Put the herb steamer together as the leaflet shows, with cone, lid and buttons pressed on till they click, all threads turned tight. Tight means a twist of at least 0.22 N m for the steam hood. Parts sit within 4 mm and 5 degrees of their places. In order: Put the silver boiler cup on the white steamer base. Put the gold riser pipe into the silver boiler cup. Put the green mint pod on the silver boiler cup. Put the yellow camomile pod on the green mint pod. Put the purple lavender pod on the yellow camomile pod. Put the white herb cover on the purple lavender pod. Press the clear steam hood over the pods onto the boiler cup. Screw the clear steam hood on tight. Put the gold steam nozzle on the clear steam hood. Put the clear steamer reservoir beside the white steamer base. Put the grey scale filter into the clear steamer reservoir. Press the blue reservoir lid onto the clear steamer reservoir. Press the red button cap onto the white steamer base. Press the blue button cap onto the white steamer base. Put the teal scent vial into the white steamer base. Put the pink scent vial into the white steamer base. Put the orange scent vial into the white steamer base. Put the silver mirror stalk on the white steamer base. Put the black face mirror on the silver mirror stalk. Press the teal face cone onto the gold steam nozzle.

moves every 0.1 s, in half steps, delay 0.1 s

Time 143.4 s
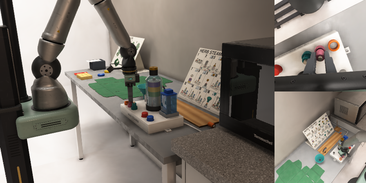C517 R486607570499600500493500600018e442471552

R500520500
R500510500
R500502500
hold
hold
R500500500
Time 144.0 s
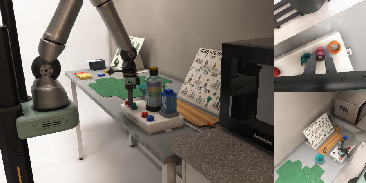C517 R486609570499600500493500600018e444473553

hold
hold
hold
R500500500500500500511
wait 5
R500474500
R501448498
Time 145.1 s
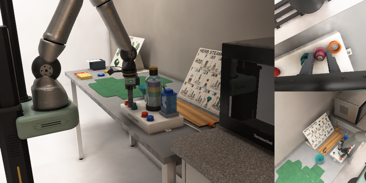C517 R486609570499600500493500600029e442472552

R504438489501494498500
R512442475500486500500
R521458452500478500500
R530478434500472500500
R536496418500466500500
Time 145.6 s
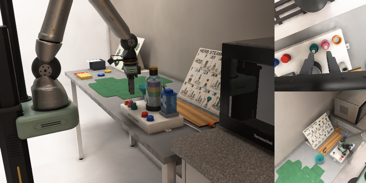C517 R490594562500600500480500598029e433467545

R540510408500458500500
R543516405500452500500
R543520407499450497500
R542520409499448497500
R545520412501446498500
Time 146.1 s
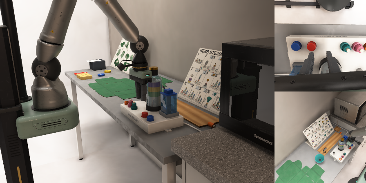C517 R501598537501600501441500581029e443471535

R555522420501446498500
R564522430501446498500
R574522447500448500500
R580522465500450500500
R588522483501448498500
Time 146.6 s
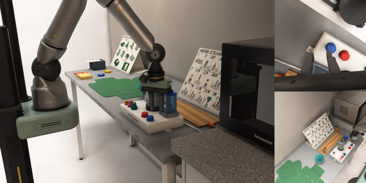C517 R518604518500600502409499542029e457481521

R594520496501448498500
R600520509501448498500
R601520516501450498500
R601520516501452498500
R600520518501454498500
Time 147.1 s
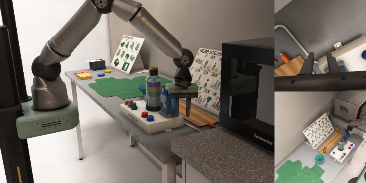C517 R545609519499600503400499494029e474499516

R599520517501458498500
R595520515501464498500
R578516513501476498500
R558512510500486500500
R532506506498492499500
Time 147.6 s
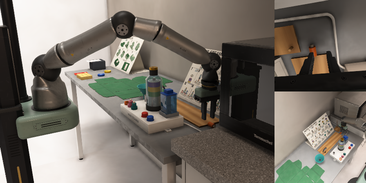C517 R569614523498600504408500462029e488521518

hold
R500498500
hold
R500500500501502498504
hold
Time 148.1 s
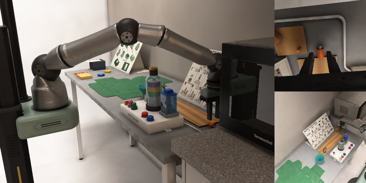C517 R572615523499600503408500460029e488522519

hold
hold
R500504500
R500520500
R498538499
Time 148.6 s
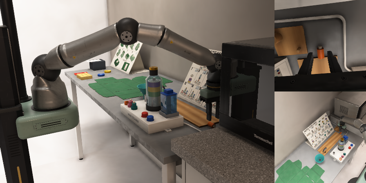C517 R572616523499600503408501460033e489523518

R498542499
R500532500
R500516500
R500506500
hold
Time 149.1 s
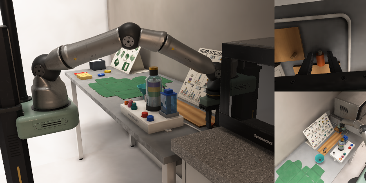C517 R571623523499600503408501460033e490527518

hold
R500500500500500500475
hold
hold
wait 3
R493482497
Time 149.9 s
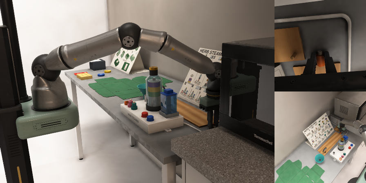C517 R571623523499600503408500460018e490527518

R482464495
R456460487
R427470483
R409476475
R401480474
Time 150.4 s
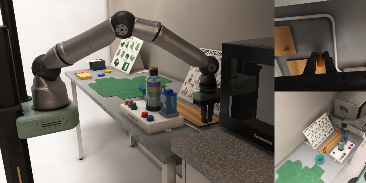C517 R559615520500600503408501460018e480509514

R398486475501500503500
R396486475
R397488473
R397488473500500500500
R398488471491500496500
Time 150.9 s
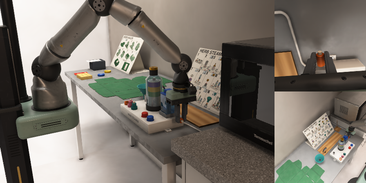C517 R531612513499600503408501460018e463490509

R398488469479500492500
R401486472472500489500
R406486476468500488500
R416486491466500489500
R426486508468500490500e466466594
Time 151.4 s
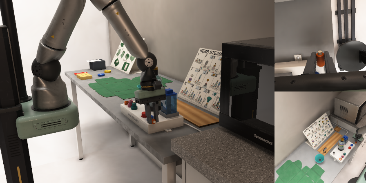C517 R504608505509598481408501460018e448475526

R443486525470500488500e472476588
R458486535472500489500e479486586
R468486550470500488500
R475484570463500486500
R484480586456500481500
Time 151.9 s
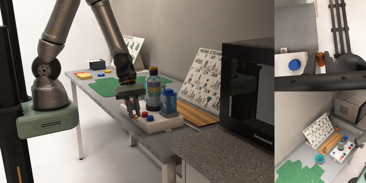C517 R490604515520587454408500460018e442471550

R489480594453500477500
R490480597453500477500
R492478598452502479500
R489478599454502480500
R486480602456502481500
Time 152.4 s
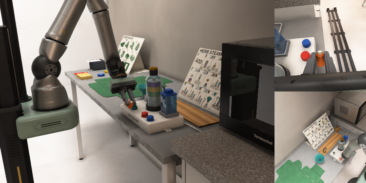C517 R487598542534554423409500459018e445481578

R485482604458502481500
R485486604459502484500
R485494599463500486500
R487510589468500488500
R489526573475502488500
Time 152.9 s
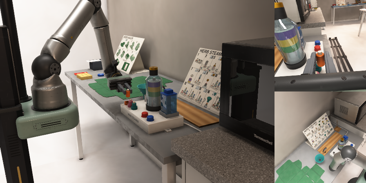C517 R484594569541516410409500459018e444500604

R493540545483502493500
R496540520491500496500
R500522506496500499500
hold
hold
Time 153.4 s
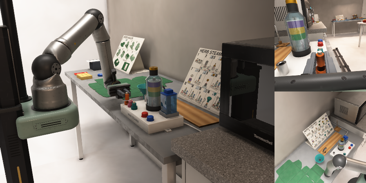C517 R482602578540503409408500460018e445513613

hold
R500508500
R500514500
R502518501
R500518500
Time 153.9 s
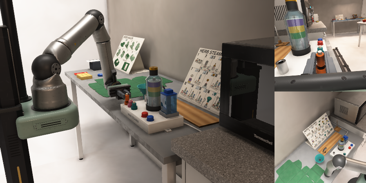C517 R483604578540503408408500460018e446515614

R500518500
R500518500
hold
R500504500
R500502500
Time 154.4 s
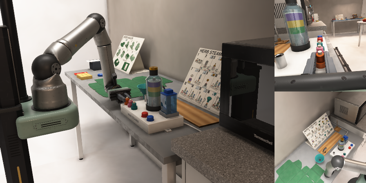C517 R483608578540503408408500460018e446518615

hold
R500500500500500500500
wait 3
R500500500500500500511
hold
hold
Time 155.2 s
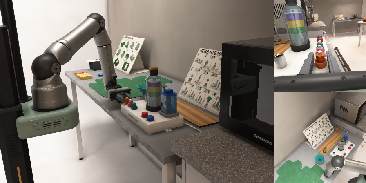C517 R483608578540503408408500460029e446518615

hold
R500472500
R500442500502502501500
R498418499509508504500
R501406498517514507500
R508404495524520509500
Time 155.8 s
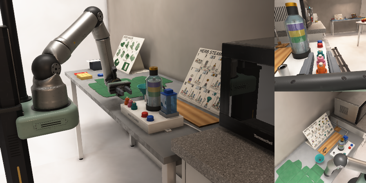C517 R483594578536508407407500464029e443501605

R521412491529524509500
R539430489528524506500
R551450485528524506500
R565470482530526505500
R576484480533528504500
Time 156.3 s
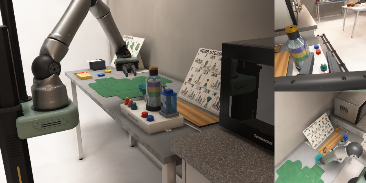C517 R492574575514536408401500485029e444484585

R587496480538530502500
R596504479541532499500
R599508478545534496500
R600510481545536494500
R600508479547538490500
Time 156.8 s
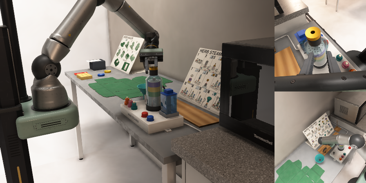C517 R517574569488568428401500517029e458488573

R599510476546538486500
R599508472546538481500
R598506467545536479500
R596506458541536477500
R592504450540538475500
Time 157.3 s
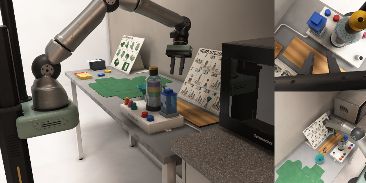C517 R545575561482593469414500550029e472495557

R590504445537538471500
R588502440533536470500
R587502435531534469500
R586502433529532469500
R585502430525532469500
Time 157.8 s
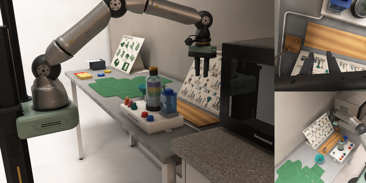C517 R569575544504600503435500576029e478500539

R585500430521530469500
R583502431518526470500
R580502432515524473500
R567508443512518481500
R549512461508512486500
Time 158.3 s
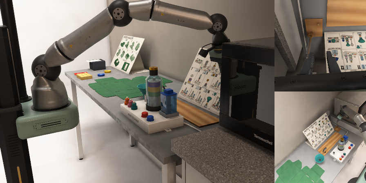C517 R592575524533593515457500590029e484510527

R525510480
hold
hold
hold
hold
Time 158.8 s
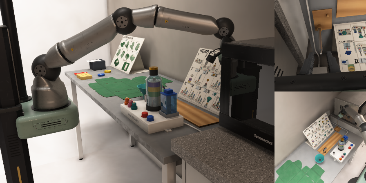C517 R596576521537591516460500592029e485513525

hold
R509520505500500500496
R518540509
R524552511
R522548511
R516540508
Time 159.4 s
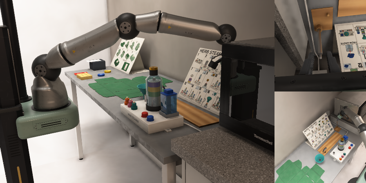C517 R600585522537591516460500592027e490522526

R513530505
R507514503
R502506501
hold
hold
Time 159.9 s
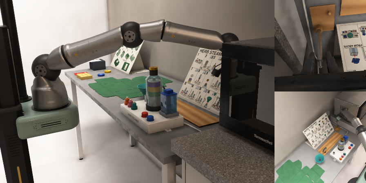C517 R602590523537591516460500592025e491526526

R500500500500500500474
hold
hold
hold
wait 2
R500474500
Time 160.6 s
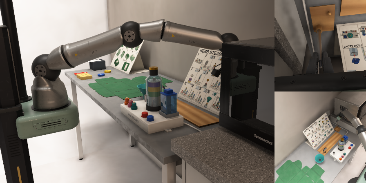C517 R602590523537591516460500592010e491526526

R497448501
R488446508
R476462517
R453472533
R428478547
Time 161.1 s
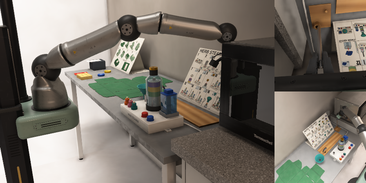C517 R599580526538591516460500592010e486512528

R414484557
R412490560
R410492560
R408492559
R410494560
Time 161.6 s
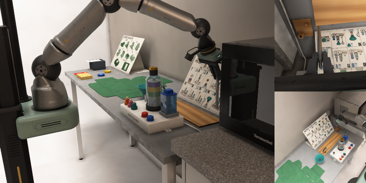C517 R575576542538591516460500592010e467487536

R412494560
R410494560
R410492560
R410492560
R410492560
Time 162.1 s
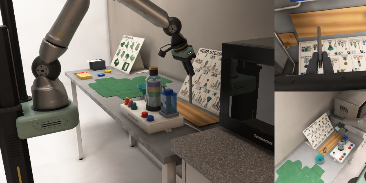C517 R550574559538591516460500592010e448474543

R410492560
R413492558
R412494560
R410494560
R413492558
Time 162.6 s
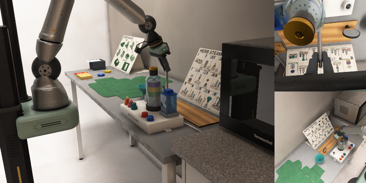C517 R526572576538591516460500592010e430466547

R416492555
R430494548
R449496536
R473498520
hold
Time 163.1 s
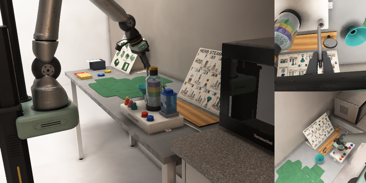C517 R507571588538591516460500592010e419464548

hold
hold
R504502501
R506506502
R504508501
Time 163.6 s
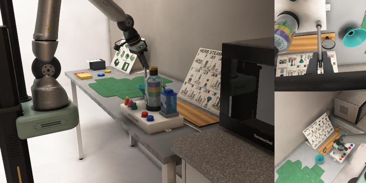C517 R507571589537591516460500592010e420464548

R500508500
R498512499
R500520500
R500530500
R500538500
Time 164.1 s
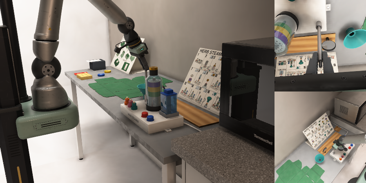C517 R507575589537591516460500592010e423464549

R500532500
R500520500
R500510500
hold
hold
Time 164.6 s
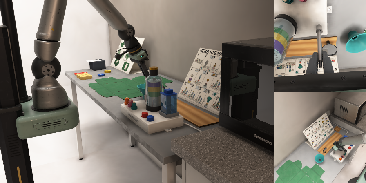C517 R507581589537591516460500592010e426465551

R500500500
hold
hold
hold
R500500500500500500510
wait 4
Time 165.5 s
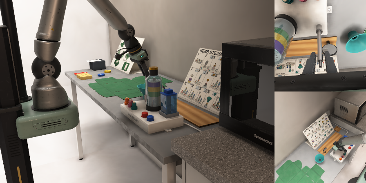C517 R507581589537591516460500592020e426465551

hold
hold
hold
R500478500500500500540
R500456500500500500540
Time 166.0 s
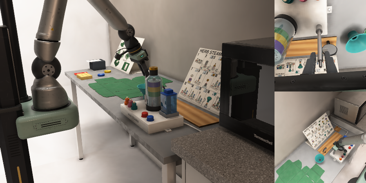C517 R507581589537591516460500592021e425465550

R501446503500500500540
R505454504499500502525
R516482515498500506500
R527514525496502509500
R537540536493502517500
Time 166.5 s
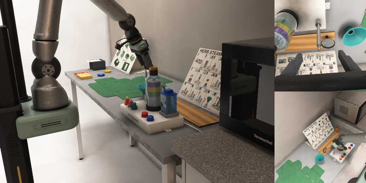C517 R510571591535592515460500592086e425465551

R540554539489500524500
R542560542487500527500
R540560541488502530500
R539560539489502528500
R539558539489502524500
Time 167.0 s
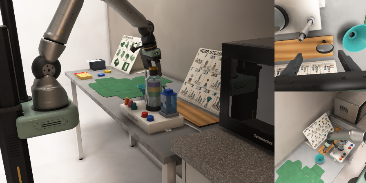C517 R521586602511599505461500592086e451479564

R532548534493502517500
R525534525496500509500
R513518511
hold
R500500500
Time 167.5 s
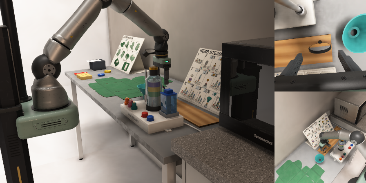C517 R527596608500600500462500592086e461489571

hold
hold
hold
R501520498500498500500
R501544498500496500500
